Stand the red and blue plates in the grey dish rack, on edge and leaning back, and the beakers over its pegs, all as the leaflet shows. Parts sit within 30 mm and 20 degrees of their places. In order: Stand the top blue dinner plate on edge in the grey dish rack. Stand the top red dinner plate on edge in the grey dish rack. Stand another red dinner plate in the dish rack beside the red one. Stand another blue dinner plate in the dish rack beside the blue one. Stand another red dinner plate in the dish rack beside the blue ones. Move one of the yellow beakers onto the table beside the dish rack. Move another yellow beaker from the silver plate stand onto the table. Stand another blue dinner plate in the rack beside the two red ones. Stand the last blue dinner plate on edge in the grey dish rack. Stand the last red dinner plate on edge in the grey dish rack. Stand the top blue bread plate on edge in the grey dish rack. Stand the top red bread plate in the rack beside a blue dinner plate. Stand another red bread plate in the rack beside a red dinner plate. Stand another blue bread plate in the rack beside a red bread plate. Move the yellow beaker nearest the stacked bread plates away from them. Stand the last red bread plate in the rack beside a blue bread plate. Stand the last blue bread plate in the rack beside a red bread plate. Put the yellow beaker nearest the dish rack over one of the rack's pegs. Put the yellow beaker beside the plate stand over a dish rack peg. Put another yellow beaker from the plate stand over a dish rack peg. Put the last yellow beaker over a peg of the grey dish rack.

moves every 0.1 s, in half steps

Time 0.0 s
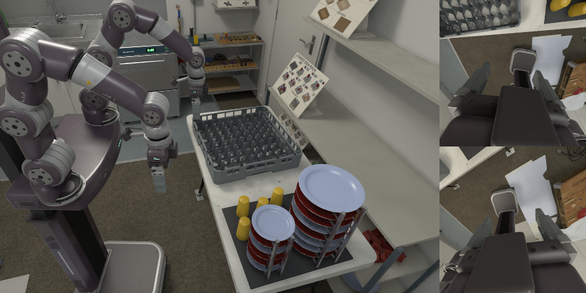C540 R464652391499600500500500400094e404561390 L482664498501600500500500400094e425568489

R499500497 L499498497
B501503497
B502510488
L500500500 B504519476
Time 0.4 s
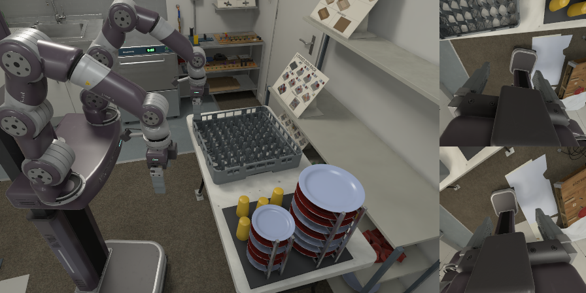C540 R464652391499600500499500400094e404561391 L483664497501600500498500400094e426568490

B507529464
B510538454
B513547444
B515554435
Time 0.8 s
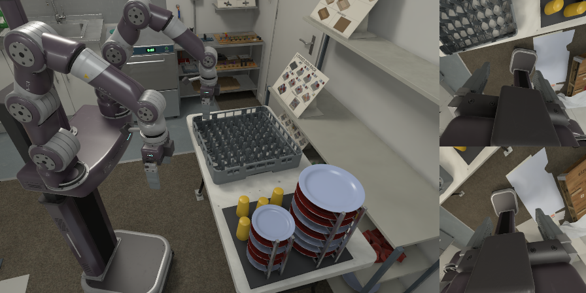C540 R461652395500600500486500401094e402561402 L494664498501600500486500401094e436568498

B517559427
B518563422
B519566419
B520566418
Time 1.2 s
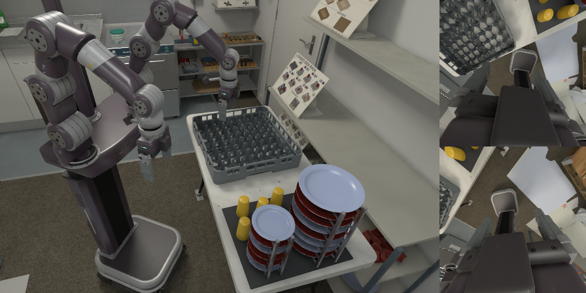C540 R459652402500600500465500406094e402561422 L513664495501600500465500407094e456568508

B520566419
B519564421
B517561425
B516556431
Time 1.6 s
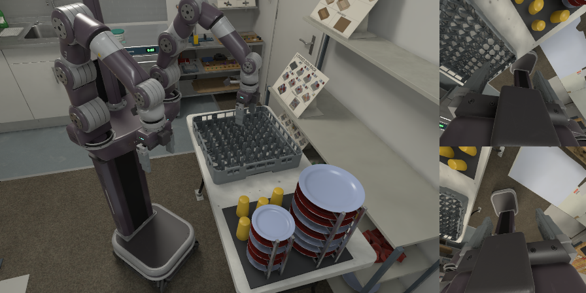C540 R458652410500600500442500418094e406561442 L534665487500600500442500418094e479568513

B513549440
B511541450
B508533460
B506523472
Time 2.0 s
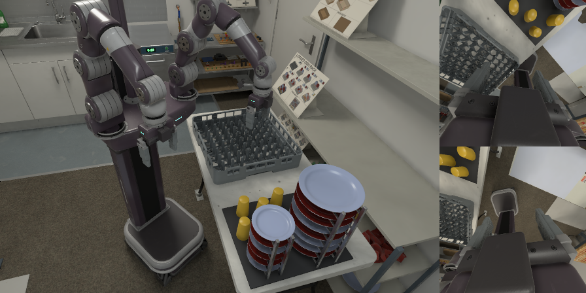C540 R458652414499600500433500426094e412561454 L544665481500600500432500426094e495568513

B503513483
hold
hold
hold
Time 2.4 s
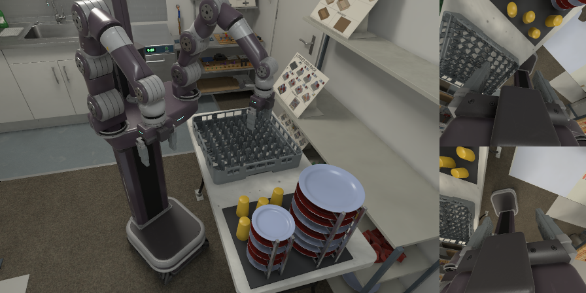C540 R458652415500600500430500428094e413561456 L545664479500600500430500428094e497568513

hold
hold
R462498477 L509510501501496491500
R422498451 L513520499502490479500
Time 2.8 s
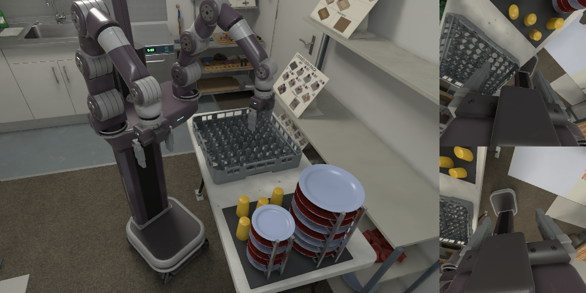C540 R453652411500600501430500428094e412561456 L546666479504600500432503427094e497568513

R397498441 L518522495504486472500
R391498447 L524520492505484467491
R390498456 L532522492504482464500
R390500463 L538522494503480463490
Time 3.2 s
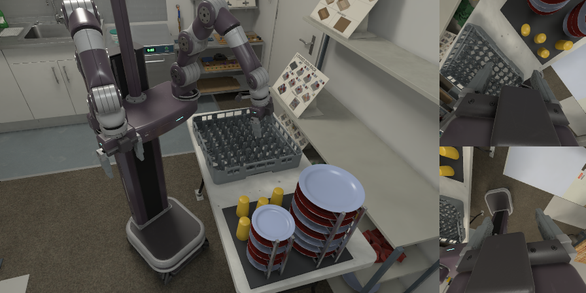C540 R432652400501600501430502428094e407561455 L552671477526596505444520420075e497570510

R388500474 L542524494497480465500
R386500484 L545526494489482466489
R382500494 L547530495478484471500
R381500502 L545532497470486480492
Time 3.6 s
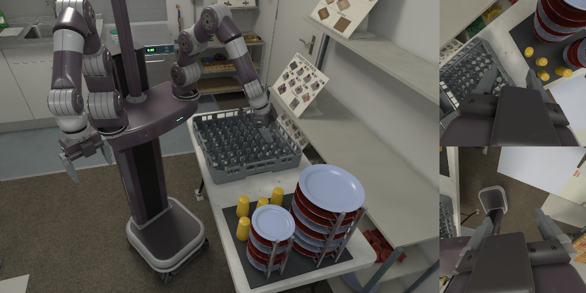C540 R411652396502600501430502428094e402560456 L560676476544590503458523412064e499574506

R383500514 L540528498465490491500
R384500524e483492511 L535524497462492499493
R386500535e488492514 L530516494461494505500
R389500544499500504500e488492514 L527510492460494510493e516504515
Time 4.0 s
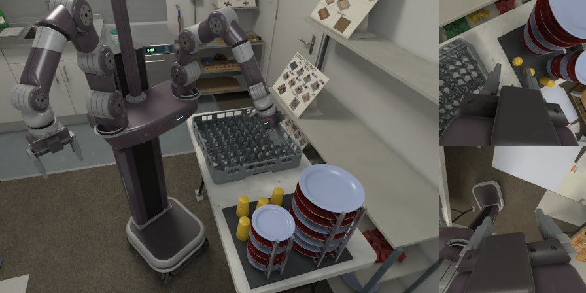C540 R385652401502600500430501428094e399559458 L568682474545587481465497406042e505577509

R394502552 L525504491462494511500
R404502554 L527500489461492512494e549496513
R441500538 L519506489460492514500e542510520
L516504487457492517500
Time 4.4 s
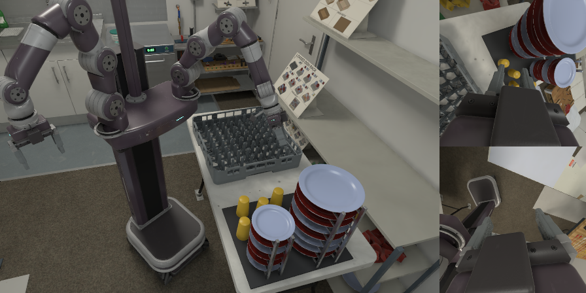C540 R369653409501600499430500428094e397559461 L573683472539583460471470409036e513578512

R496498507 L516500487461492515500
L516500487462492513500
L514500483463490512500
L514500483463488512500
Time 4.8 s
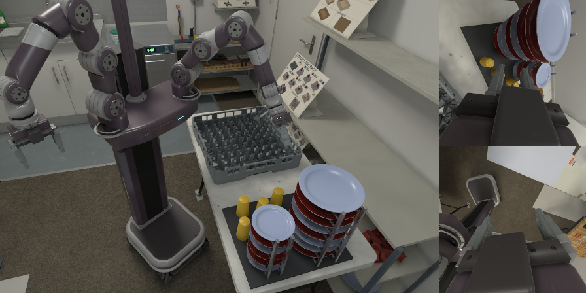C540 R369653409500600500430500428094e397559462 L576684468534574442481445419036e520582515

L512502482463488512500
L512502482462486511500
L513502480463486509500
L513502480464486507500
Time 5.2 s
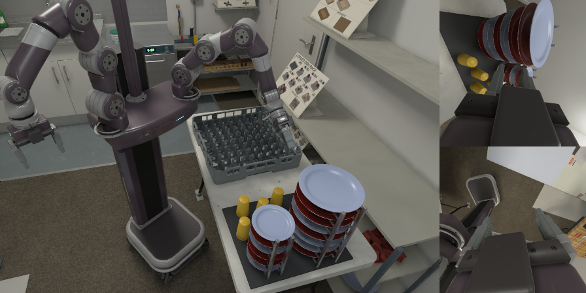C540 R369653409500600500430500428094e397559462 L579685464535560428493425435036e526588517

L514504478464484507500
L514504476464484507500
L516506472464484507500
L519504467463484505500
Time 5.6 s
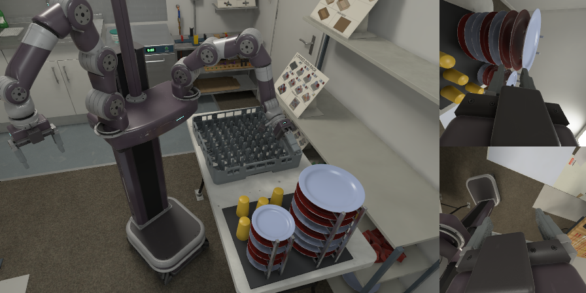C540 R369653409500600500430500428094e397559462 L582686458541542419505410456036e531597515

L523506462463482505500
L522506459466484504500
L521506461472486503500
L518504466477488502500
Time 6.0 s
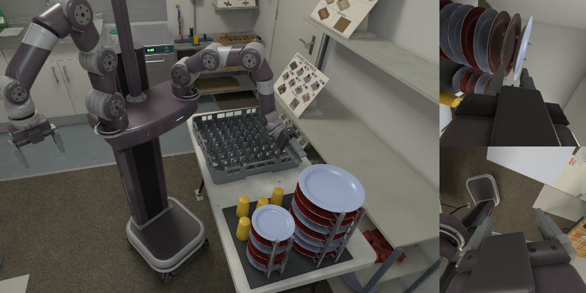C540 R369653409500600500430500428094e397559462 L587688450549525416511403477036e535608510

L509502479
hold
hold
hold
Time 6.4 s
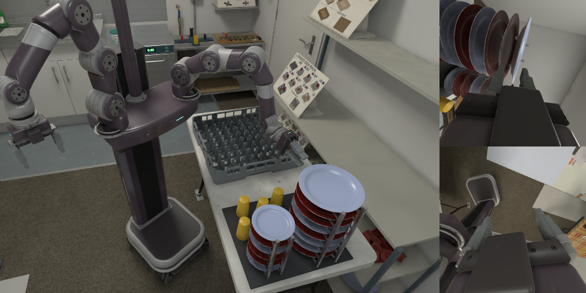C540 R369653409500600500430500428094e397559462 L588688448550522416511402481036e535611507

hold
hold
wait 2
R496498502 L499496502
hold
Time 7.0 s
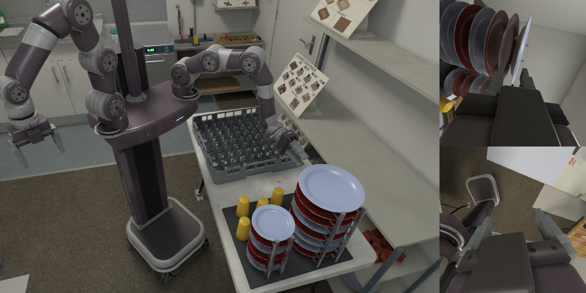C540 R369653409500600500430500428094e397559462 L588688448550522416511402481036e535611507

hold
hold
L505494482498500499490
L514494464
L518498459
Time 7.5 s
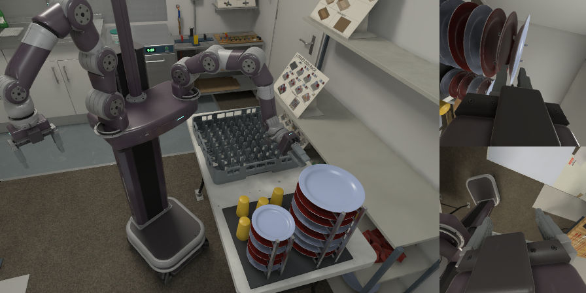C540 R369653409500600500430500428094e397559462 L590687444550521416511402482026e534611505

L518502466
L515504474
L510504481
hold
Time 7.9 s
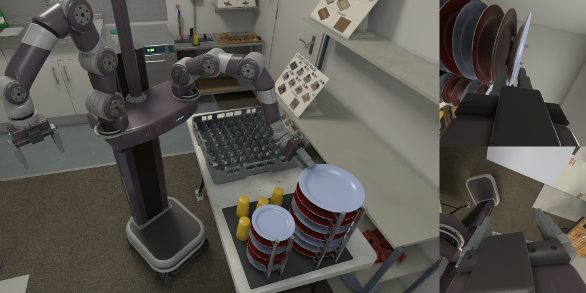C540 R369653409500600500430500428094e397559462 L593688438550521416511402482026e534615502

L500500500
hold
L499498502500498500474
hold
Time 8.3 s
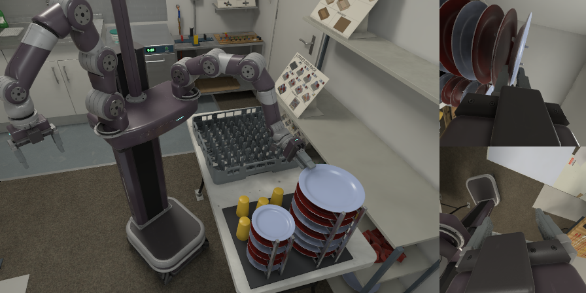C540 R369653409500600500430500428094e397559462 L593688438551521417511402482006e534615502

L500498500
hold
hold
hold
hold
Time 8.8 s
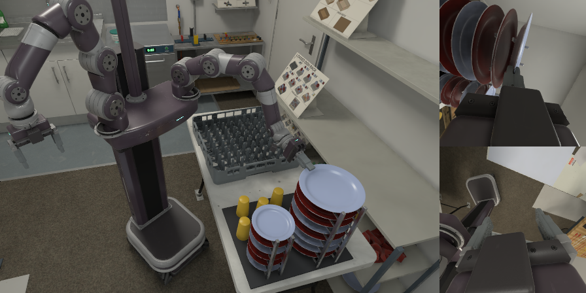C540 R369653409500600500430500428094e397559462 L594688438551522417511402482003e534615502

L496484514497500498500
L491470528
L485456548495500497500
L480452566498502496500
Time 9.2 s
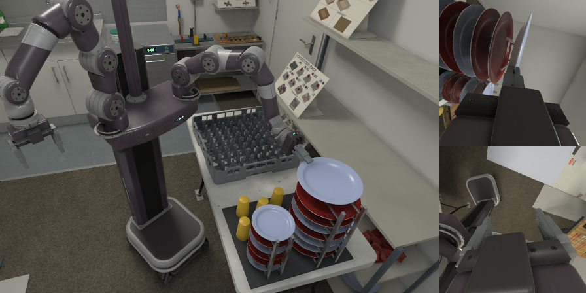C540 R369653409500600500430500428094e397559462 L592684443551520417511402483003e534610505

L480452585504510491500
L486458594511518483500
L492470595516522479500
L497480592519522479500
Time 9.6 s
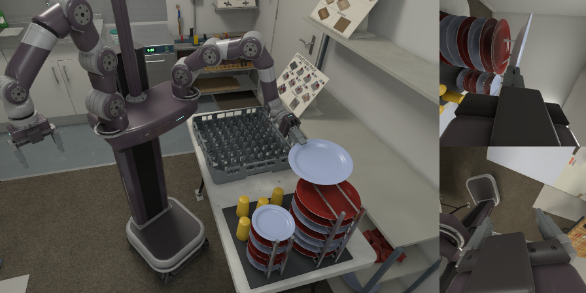C540 R369653409500600500430500428094e397559462 L589676463542524412497404473003e534601519

L500490587520522477500
L500496584520522477500
L499500588523522477500
L498502590523520477500
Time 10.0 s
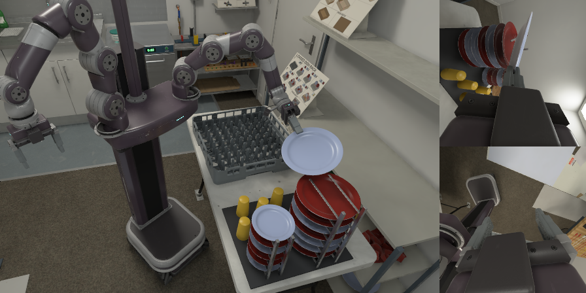C540 R369653409500600500430500428094e397559461 L589676479533531411480410461003e535598533

L496504593524520478500
L495506595525520481500
L495506598527520482500
L494508599527518482500
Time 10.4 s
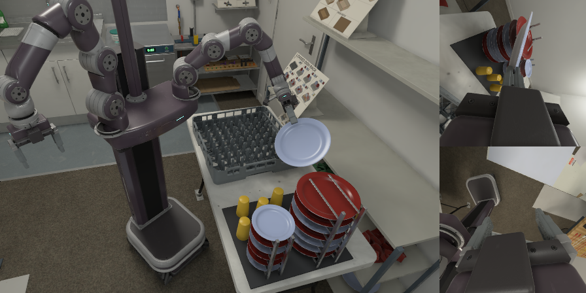C540 R369653409500600500430500428094e397559461 L588678501524546414459425448003e533596544

L492508598528518480500
L492508598529518481500
L492508598529516481500
L492508598529516481500
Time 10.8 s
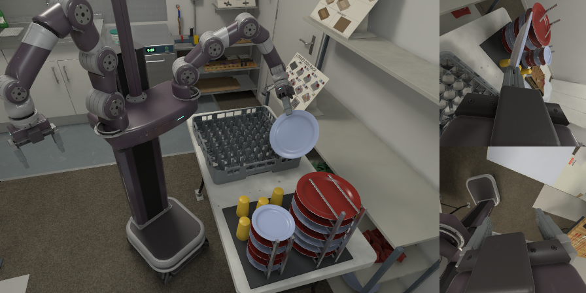C540 R369652409500600500430500428094e397559462 L586680521521561423443443440003e530593553

L492508598528516480500
L494506597528518480500
L496504593528518480500
L497504592526518479500
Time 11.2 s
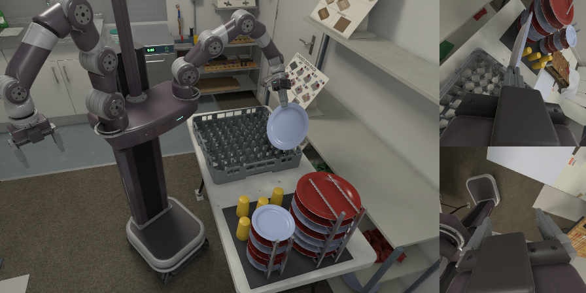C540 R369652410500600500430500428094e397559462 L585682541520573434429465439003e527592560

L498506590525518476500
L499508588524518475500
L501510582522518474500
L502516576520518473500
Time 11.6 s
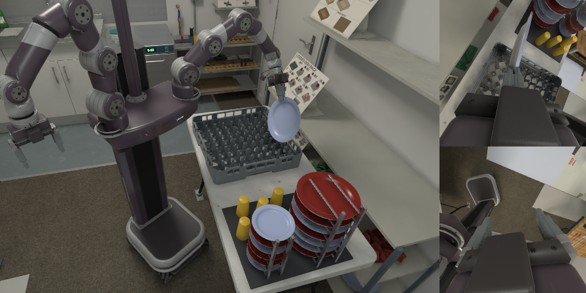C540 R369652410500600500430500428094e397559462 L585685559526579444417488445003e524592566

L502528569519518472500
L501538556518518473500
L501544539514516478500
L501544524511514483500
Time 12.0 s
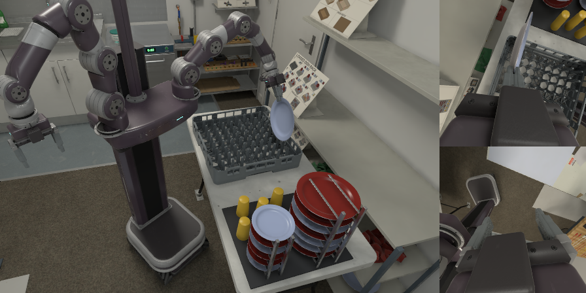C540 R369652410500600500430500428094e397559462 L586693569533580450411509456003e524597572

L498528511506508492500
hold
L498498499
hold
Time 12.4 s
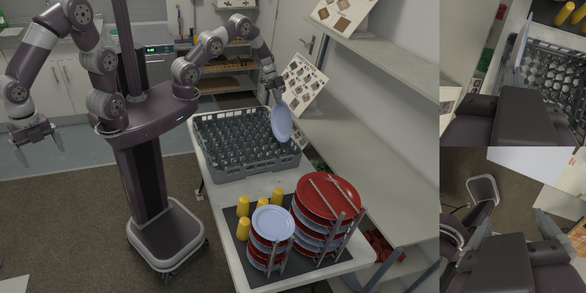C540 R369652410500600500430500428094e397559461 L586696570534580451410512458003e525600573

hold
L498496499
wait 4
L498496496498500499500
hold
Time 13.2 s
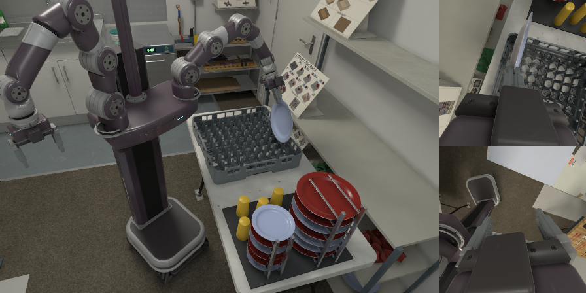C540 R369652410500600500430500428094e397559462 L586696570534580451410512458003e525600573

hold
hold
L498524496
L497552493497500501500
L499570494496500502500
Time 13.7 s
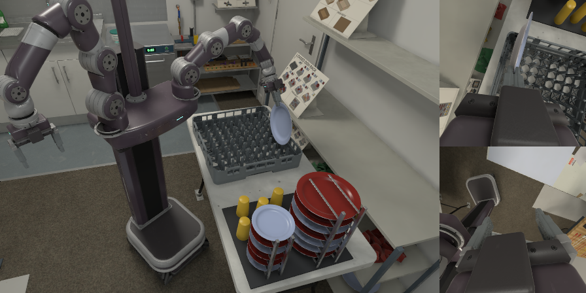C540 R369653410500600500430500428094e397559462 L586701569534580450410511458003e527603574

R498500499 L503570499498498503500
L504562501498498506500
L504552501498500506500
L504538501498500506500
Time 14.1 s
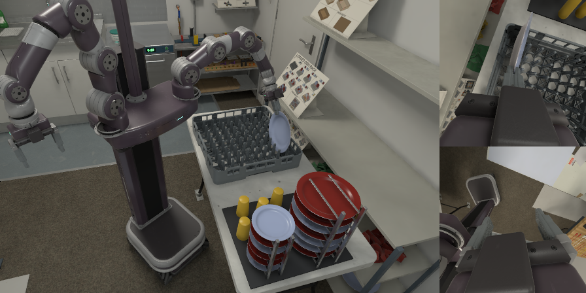C540 R369652410500600500430500428094e397559461 L587715570530580449410507457003e531615576

L504526501499500504520
L502512501
L498504499
hold
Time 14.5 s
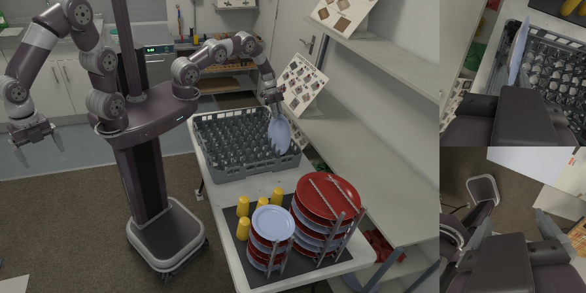C540 R369653410500600500430500428094e397559461 L588719570528581448410505458023e532620576

hold
hold
L497496501
L493482510
